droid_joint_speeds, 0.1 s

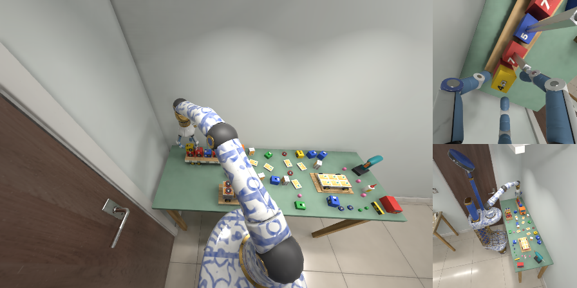R joints -28 60 14 48 -12 76 -141, 568 348 160, -5 -2 -100, -100 0 5, 59, tips 0 -37 146, 33 19 146, -33 19 146. Torso joints 577. Base. Camera 19 156 799, 66 4 -75, 6 -100 0

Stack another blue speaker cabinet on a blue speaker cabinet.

[0.23, -0.83, -0.07, 0.91, 0.21, -0.11, 0.75, 0.57, 0.000, 0.000, 0.000, 0.000, 0.000, 0.000, 0.000, 0.000, 0.000, 0.000, 0.000, 0.000, 0.00]
